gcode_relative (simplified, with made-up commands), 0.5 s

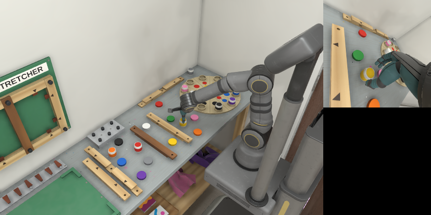R 415 40 49, 0 0 -100, 64 -77 0, 50, tips 13 8 104, 18 70 105, 3 71 105. Base. Camera -224 878 1019, 52 -55 -65, -74 -68 -1

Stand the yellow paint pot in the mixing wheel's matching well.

G91 G1 X0.3 Y-1.7 Z-0.5 A0.0 B0.0 C0.0 S50.0
